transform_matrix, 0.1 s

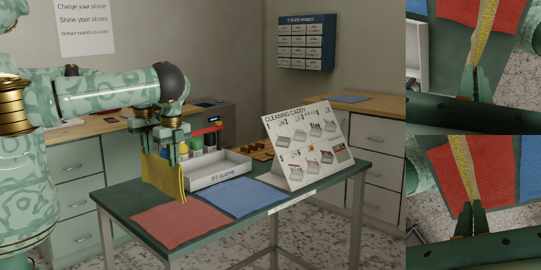R 497 -74 200, -1 1 -100, 100 0 -1, 4. L 495 100 200, 1 1 -100, -100 -1 -1, 4. Base. Camera -81 -1060 610, 55 79 -27, 81 -59 -5
right matrix: -0.003 1.000 -0.009 0.497 1.000 0.003 0.007 -0.074 0.007 -0.009 -1.000 0.200; gripper: 0.004
left matrix: 0.008 -1.000 0.006 0.495 -1.000 -0.008 0.006 0.100 -0.006 -0.006 -1.000 0.200; gripper: 0.004
base: 0.000 0.000 0.000

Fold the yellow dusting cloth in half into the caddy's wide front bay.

right matrix: -0.003 1.000 -0.011 0.497 1.000 0.003 0.007 -0.075 0.007 -0.011 -1.000 0.200; gripper: 0.003
left matrix: 0.008 -1.000 0.006 0.495 -1.000 -0.008 0.007 0.099 -0.007 -0.006 -1.000 0.200; gripper: 0.003
base: 0.001 -0.052 0.004
